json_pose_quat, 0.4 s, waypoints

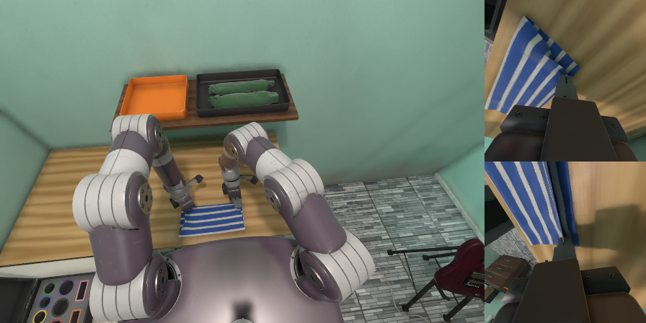R 368 -21 784, -37 -10 -92, 93 0 -37, 2. L 368 186 797, -1 0 -100, 87 50 -1, 1. Base. Head -6 56. Camera 14 -6 1643, 55 -6 -83, -10 -100 0
{"right": {"position": [0.368, -0.021, 0.784], "rotation": [0.099, -0.689, -0.699, 0.167], "gripper": 0.002}, "left": {"position": [0.368, 0.186, 0.797], "rotation": [0.004, -0.500, -0.866, 0.004], "gripper": 0.001}, "base": [0.000, 0.000, 0.000], "head": [-0.099, 0.980]}

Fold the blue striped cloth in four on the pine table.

{"right": {"position": [0.368, -0.022, 0.784], "rotation": [0.099, -0.688, -0.699, 0.167], "gripper": 0.004}, "left": {"position": [0.371, 0.188, 0.799], "rotation": [0.003, -0.383, -0.924, 0.003], "gripper": 0.000}, "head": [-0.097, 0.979]}
